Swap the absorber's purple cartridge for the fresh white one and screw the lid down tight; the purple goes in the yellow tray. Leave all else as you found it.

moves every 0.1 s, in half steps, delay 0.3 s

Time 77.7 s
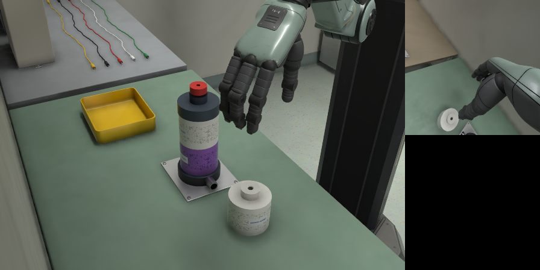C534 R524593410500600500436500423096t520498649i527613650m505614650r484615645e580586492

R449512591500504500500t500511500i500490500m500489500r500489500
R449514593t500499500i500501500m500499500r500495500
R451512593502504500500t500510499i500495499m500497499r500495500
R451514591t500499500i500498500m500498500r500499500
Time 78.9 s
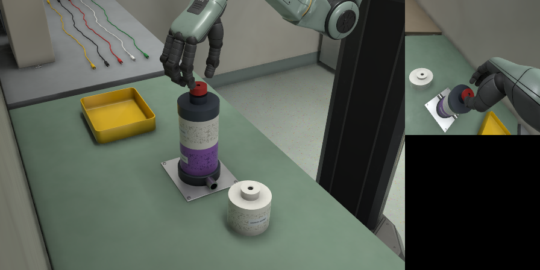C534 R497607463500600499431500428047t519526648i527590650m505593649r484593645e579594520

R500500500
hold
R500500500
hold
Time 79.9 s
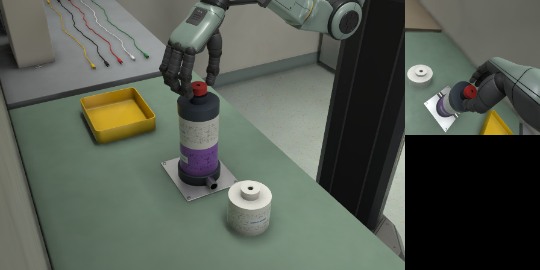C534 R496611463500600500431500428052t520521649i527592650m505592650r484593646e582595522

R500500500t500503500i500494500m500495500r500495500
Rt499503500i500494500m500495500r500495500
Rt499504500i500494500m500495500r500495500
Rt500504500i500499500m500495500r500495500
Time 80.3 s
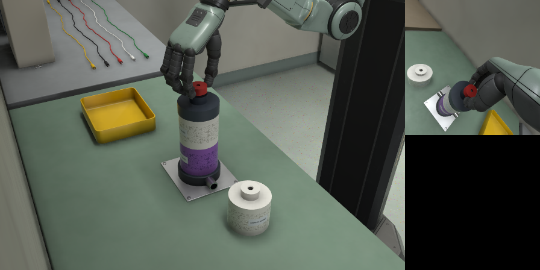C534 R496612463500600500431500428037t520527649i527583650m505584650r484585646e582595522

Rt500499500m500495500r500495500
Ri500500499m500495500r500495500
Rt501508498i500493498m500498499r500494500
Rt502524494i500484496m500494497
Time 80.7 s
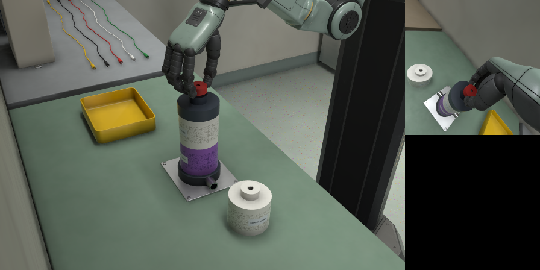C534 R496612463500600500431500428031t519529649i527580651m505578650r484579646e581595522

R502500500500496500500t504537487i499477493m500490495
R502500500500468500500t503535488
R500500500500438500500t504535488i499477492m501490496
R498500500500424500500t505536487i500475492m501489496
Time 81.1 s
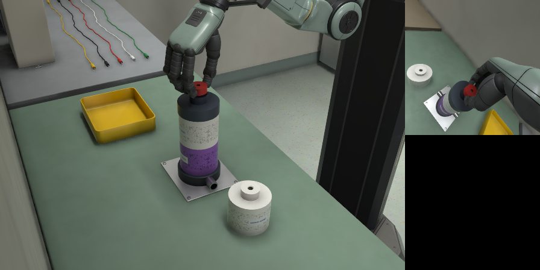C534 R496612463500600500431500427027t519531648i528579650m505576650r484572646e581595522

R498500500500420500500t505540484i500473490m501488495
R500500498500418498500t505541483i499472490
R500500498500418498500
R498500498500444498500
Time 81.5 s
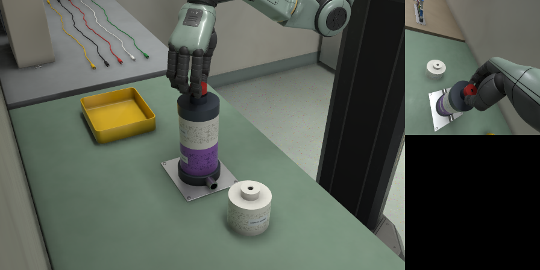C534 R496612463499600500471500404026t519532648i528579650m505576649r484572646e574593522

hold
R500500498
hold
Rt504535487i499476491m501490496
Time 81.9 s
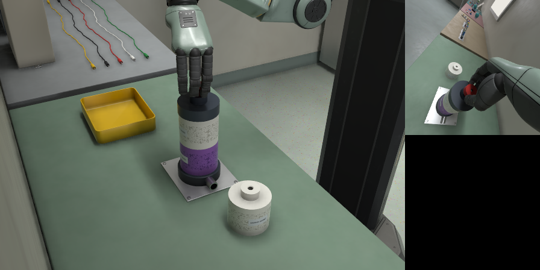C534 R496612464500600500519500402026t520532648i527579650m505575649r484572646e561586519

R501502488t501515496i500490497m500496498
R502502474t500499500i501500500m500501500
R489502463500504502500i500502501r500501500
R471504456500508502500t500504499i500504501m500503501r500502500
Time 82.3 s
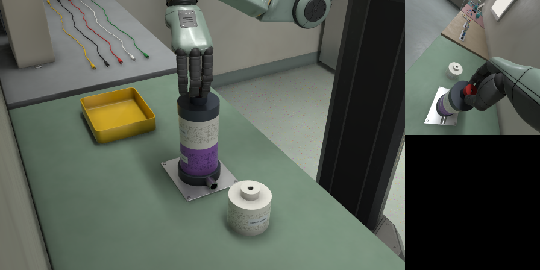C534 R496612464500600500519500402026t520532648i527579650m505575649r484572645e561586518

R478504448500510500500t499508498i499503500m500502500
R496502444500512500500t501509499i500503500m500503500r500503500
R521500457500512500500t504505499i500506500m500507500r500507500
R542498475498512500500t504499500i500508500m500510501r500512500
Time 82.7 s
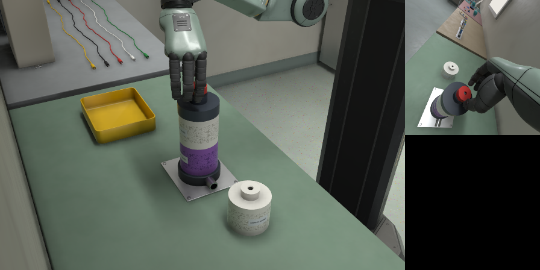C534 R492612457500600501515501401038t517521649i527580651m505576649r484573645e558584516

R546498499498512502500t502493501i500508500m500511501r500513500
R538500523500512500500t503491501r500511500
R519502541500512498500t502490501
R496504550500512500500t501488501
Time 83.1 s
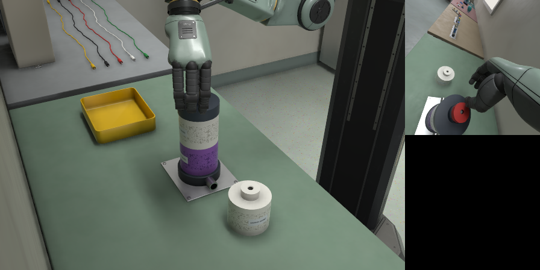C534 R497612449500600500507500400038t518529647i527587650m505585650r484583646e561585513

R471504546500512500500t497487501
R452502531500512500500t494489501
R446500504500512500500t491494500i500500499
R449500478500510500500t491500500
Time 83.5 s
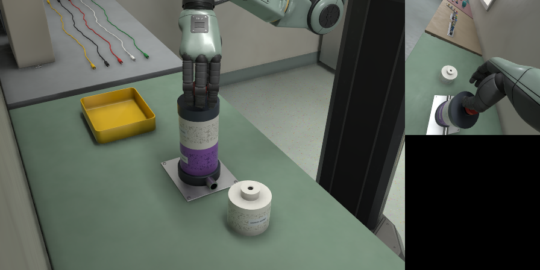C534 R501612457499600500499500400048t526523648i527591651m505590650r484591646e568589517

R471500460500510500500t494503500
R495498452500512500500t497505500
R521498461500512502500t502506500
R538498477500510502500t506508500
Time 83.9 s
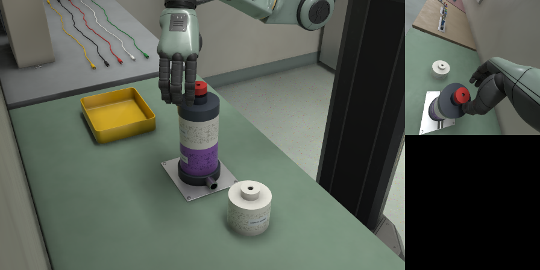C534 R491612458500600500491500400058t518513649i527591650m505590650r484591646e563587517

R546500497500510500500t510507500
R547502521500512500500t511501501
R529502542500514500500t510494501
R504504554500514500500t506489502
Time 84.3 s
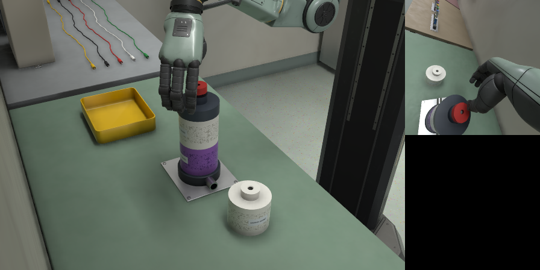C534 R492612449500600500484500401049t511523648i527591650m505590650r484591646e565587514

R475504548500512498500t501487501
R453504535500512498500t496488501
R445502508500512500500t492492500
R449500482500510502500t491500500
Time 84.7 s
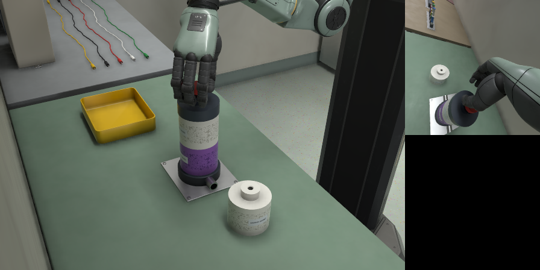C534 R498612457500600500474500404045t528527648i527591650m505590650r484591646e572591518

R469498462500510502500t491506500
R491498451500510502500t494510500
R517498457500510502500t498513500
R538500471500512500500t503512500
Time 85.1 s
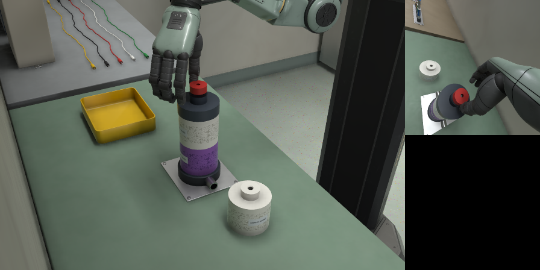C534 R488612458500600500465500406062t521510649i527591650m505590650r484591646e567589518

R548502495500512500500t507508500
R547502521500512500500t509500501
R531502542498514500500t509493501
R506504555500514500500t505488502
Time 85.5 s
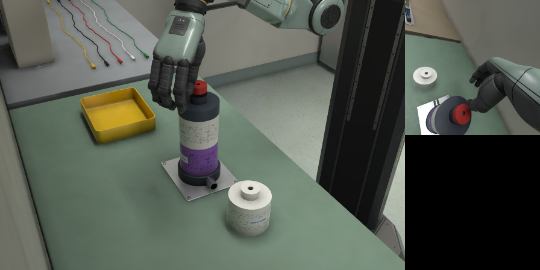C534 R491611450500600501459500409043t512528648i527591650m505590650r484591646e568589515

R478504553500512498500t499484502
R455504539500510498500t494485501
R443502516500512500500t490489501
R443502488500512502500t489500500
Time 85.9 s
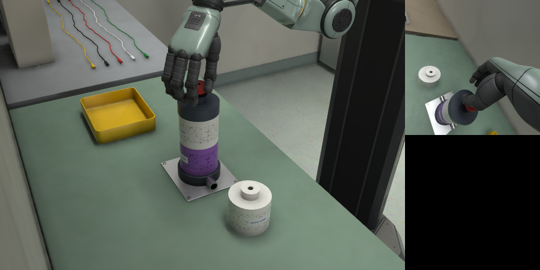C534 R496611457500600500450500413041t530530648i527591650m505590650r484591646e576593519

R464500463500510502500t490507500
R492498449500510502500t493511499
R519498455500510502500t498511499
R538500471500512500500t504510500
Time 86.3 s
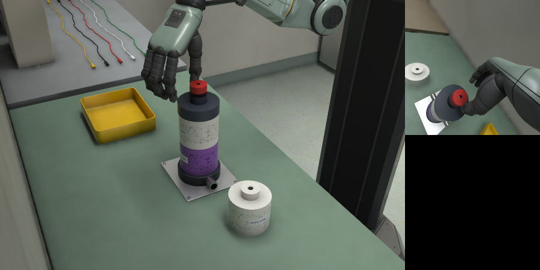C534 R487611460500600500444500417062t522509649i527591650m505590650r484591646e571591519

R548500495500512500500t508504501
R549502519500512500500t510497502
R531504542500512500500t508491502
R510506557500512500500t504486502
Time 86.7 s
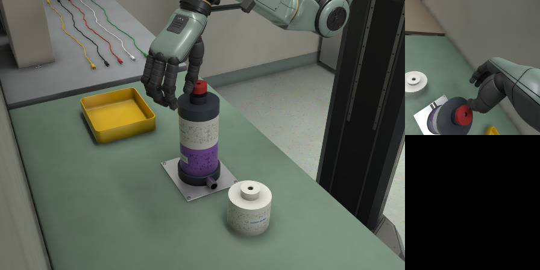C534 R489611451500600500437500422042t512529647i527591650m505590650r484591646e571590515

R482504555500512500500t497484502
R457502543500512498500t491485501
R443502518500512500500t490492500
R443500490500512500500t489503499
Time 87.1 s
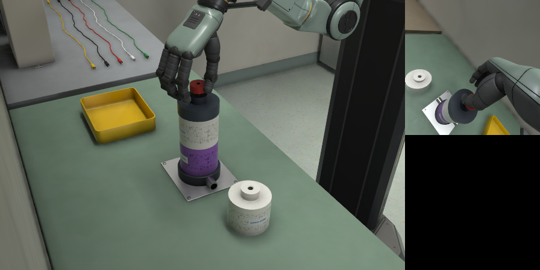C534 R495611458500600500431500428044t531527648i527591650m505590650r484591646e579594519

R466500466502510500500t492509499
R491498451500510502500t496512499
R517498457500512502500t501511500
R538500469500512502500t507509501
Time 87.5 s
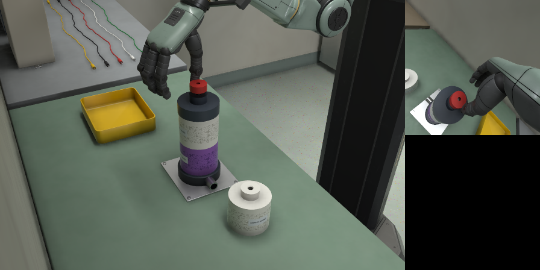C534 R485611462501600500425500434063t519509649i527591650m505590650r484591646e574592518

R549502493500512500500t509502501
R551504520500512500500t509495502
R533504542500512500500t505490502
R512504557500512500500t500488502
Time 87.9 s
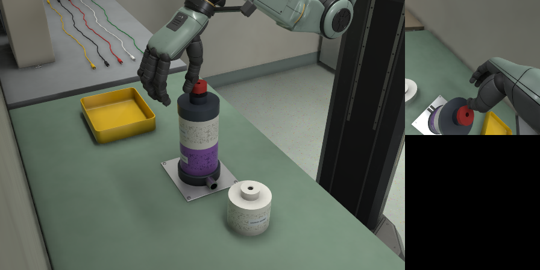C534 R487610453500600500420500441041t514530647i527591650m505590650r484591646e574591514

R509502549500508500500t495490501
R518500531t492496500
R517500511t495499499
R510500501t498502499
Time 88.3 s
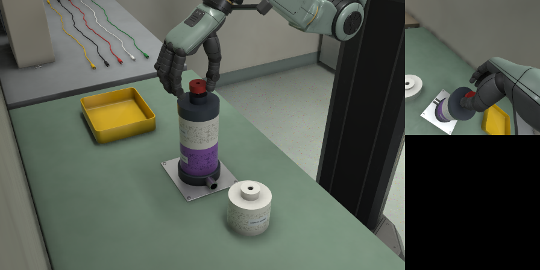C534 R494611459500600500415500447050t527521649i527591650m505590650r484591646e581594518

Rt499503500
Rt500503500
Rt500501500m500498499r500499500
Rt500504500i500496501m500495500r500495500
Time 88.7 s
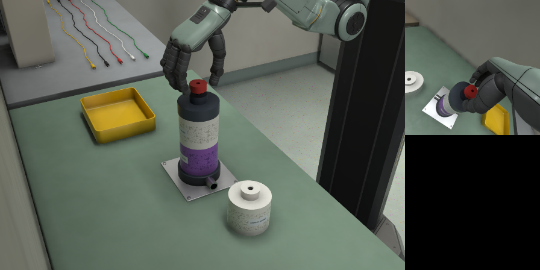C534 R497611463500600500415500448052t519519649i527591650m505590650r484591646e585596521

R498500500t500505500i500496500m500495500
Rt500505500i500495500m500495500r500495500
Rt500505500i500494500m500495500r500495500
R500500500t500504500m500495500r500495500
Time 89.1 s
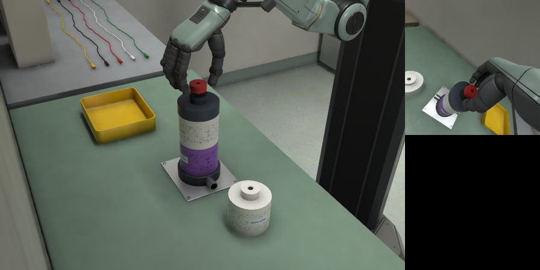C534 R496611463500600500415500448048t519522649i527590650m505588650r484590646e584596521

R500500500500498500500t500504500i500495500m500495500r500495500
R500500500500474500500t500505500i500494500m500495500r500495500
R500500500500446500500t500505500m500495500r500495500
R500500500500430500500t500500499i500498500m501500500r500495500
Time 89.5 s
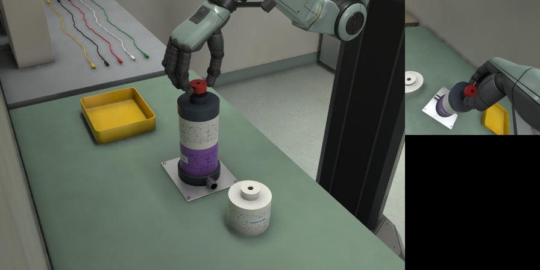C534 R496611463500600500415500448034t520528649i527582650m505581650r484582646e584595521

R498500500500424498500t500507498i500497499m501498499r500495500
R498500500500422498500t501513497i500495498m500497498
R500494502500440500500t501517496i500492498m500495498
R500486502500474500500
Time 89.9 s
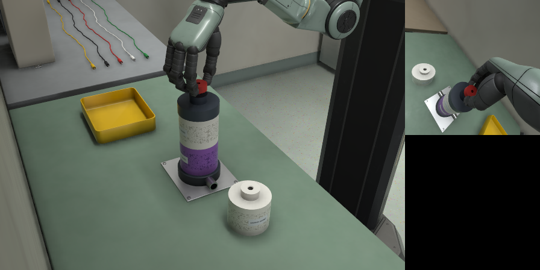C534 R496611463499600500443500417031t520529649i527579650m505579650r484576646e580594522

R500476502
R502468502
R500468502m500494498
R500472506500504498500i499491497
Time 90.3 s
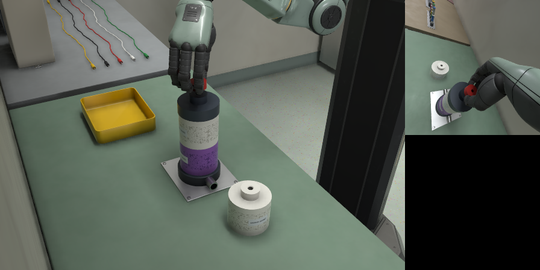C534 R496609463499600501475500403028t520531648i528579650m505579650r484573646e571591521

R497482514500514500500
R494496526500522500500
R494506534500528500500
R491514539500534500500
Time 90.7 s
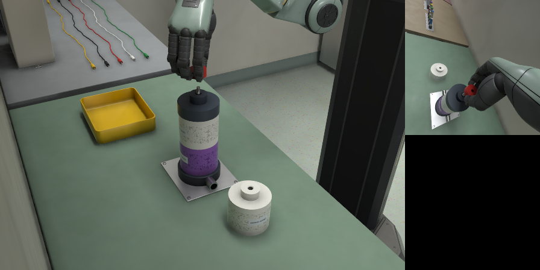C534 R496603464500600500473500404028t520532648i528579650m505579650r484573646e568590520

R489520541500536500500
R489524541500536500500
R491524541500536500500
R491526541500534500500
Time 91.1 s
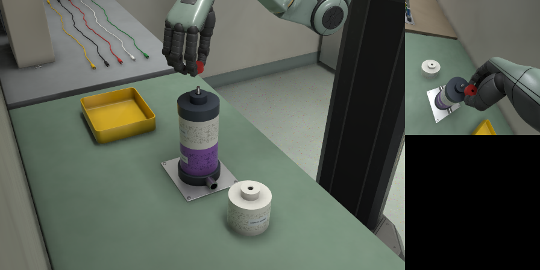C534 R495604472500600500450500413028t520531648i527579650m505579650r484573646e573592523

R491532539500534502500
R491538537502534502500
R491544535502532500500
R492552531500532500500
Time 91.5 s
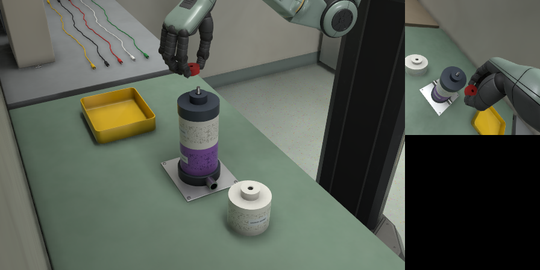C534 R493609480501600500431500428028t520531648i527579650m505579650r484573646e581595527

R494560530500532502500
R494568526502530502500
R496574522502526500500
R497576518500524500500t499514497
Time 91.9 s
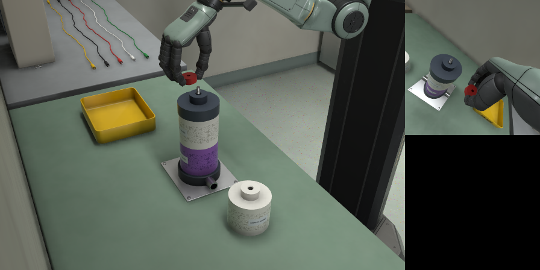C534 R490621489500600500413500450028t520531648i527579650m505579650r484573646e589597530

R497574514500522502500
R497574510502520502500
R499572508502516502500
R500570506500514500500
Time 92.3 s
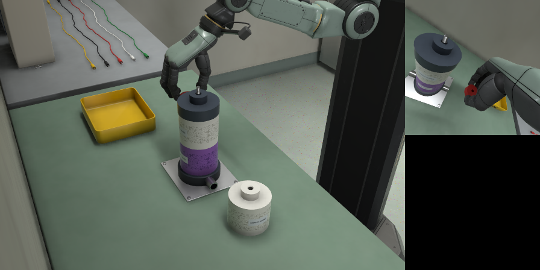C534 R489637494500600500405500469028t520531648i527579650m505579650r484573646e596599531

R500568504500514500500
R500564502500512502500
R500560500500510502500
R500554500500508500500
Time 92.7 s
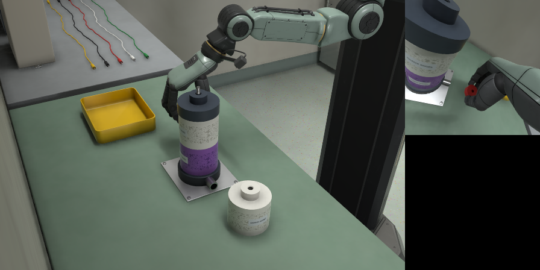C534 R489653496501600500402501481028t519531648i527578650m505579650r484573646e599599532

R500540500500506500500
R502526500
R500514500
hold
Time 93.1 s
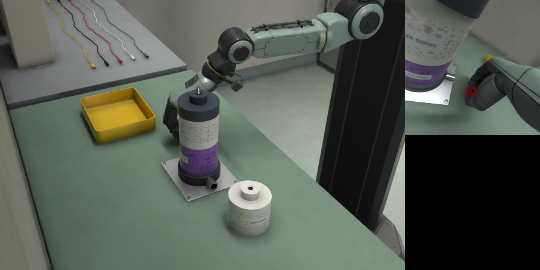C534 R489666496500600500401500489028t519531648i527578650m505579650r484573646e599599532

hold
hold
Rt501514497i500492498
Rt501507499i500496499m500497499
R500502500t500499500i499500500m500500501
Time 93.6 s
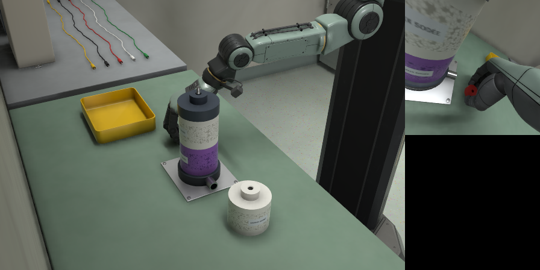C534 R489668496500600500401500489028t519531648i527578650m505579650r484573646e599599532

Ri500501500m500501500r500501500
Ri500501500m500501500
Rt500500499i500501500m500501500r500502500
R500496500t500499500i500502500m500502500r500502500
R502482500t500495500i500505500m500507500r500506500
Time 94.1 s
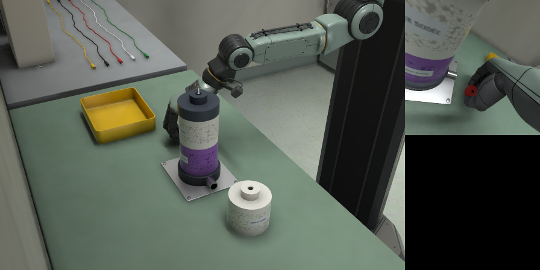C534 R489668496500600500401500489031t519529649i527579650m505579651r484574646e599599532

R502466498496500500500t500492500i500509500m500510499r500512500
R504450498488502499500t500490500i500511500m501511499r500513500
R506440496478504498500t500490500i500511500m501511500r500514500
R508444495474504496500t500489500i500511500m500511500r500515500
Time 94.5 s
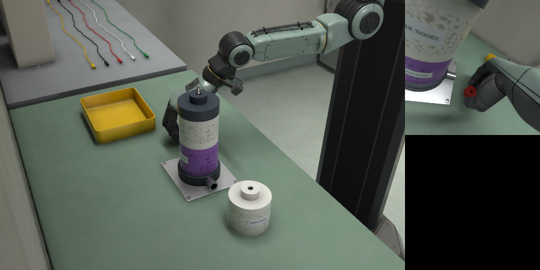C534 R489666496500600500401500489038t519526648i527583650m504584650r484578646e599599532

R508454495472504496500t500489500i500511500m500511500r500515500
R506460494472506498500t500489500i500511500m500511500r500514500
R506464494472506498500t500489500i500511500m500510500r500512500
R508468495472506498500t501489500i500511500m500511500r500511500
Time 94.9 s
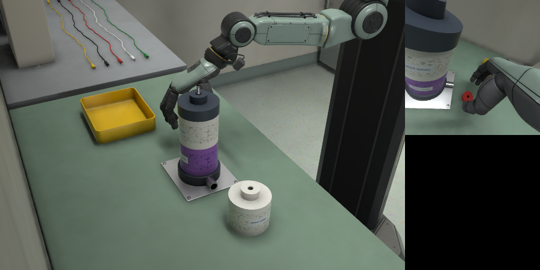C534 R490653494501599483400500492066t519513648i527598650m505599650r484597646e602599533

R510470497472504498500t501489500i500511500m500511500r500510500
R508472495470504498500t500492500i500508500m500508500r500508500
R509472493470506498500
R509474493472506500500
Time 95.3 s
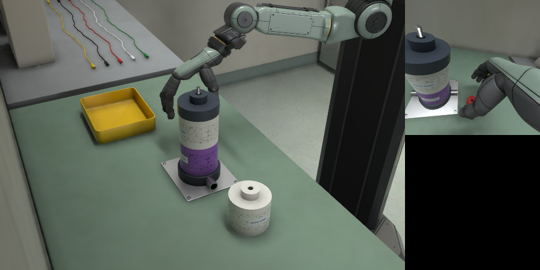C534 R492645492501593463400500496094t519499649i527612650m505613650r484613646e606599534

R509478491474504500500
R507478486474504500500
R507478484476504500500
R507482480476504500500
